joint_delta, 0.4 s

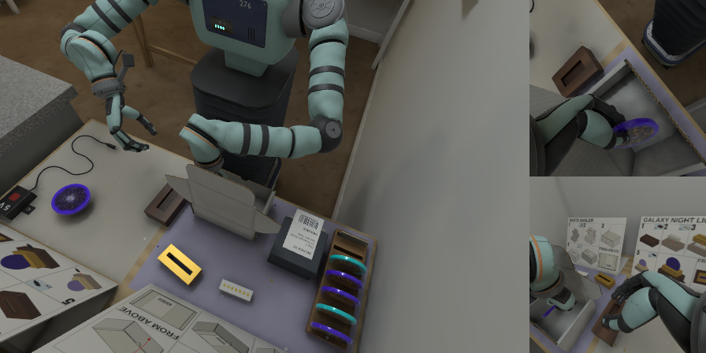R joints 50 44 -32 116 81 -79 101, 490 -44 207, -16 70 -70, 98 5 -17, 28, tips 12 19 104, 18 59 106, 3 60 105. L joints 61 34 -51 94 100 -136 30, 489 165 87, 1 75 -66, -24 64 73, 4, tips 10 -29 105, 21 -43 104, 4 -47 106. Torso joints 249. Base. Camera 792 312 704, -54 -11 -84, -36 93 10

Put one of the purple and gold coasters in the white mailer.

R499500500500500501499501t500500500i500500500m500500500 L468481503481432537457496t504479492i496507496m500508496 B500500500
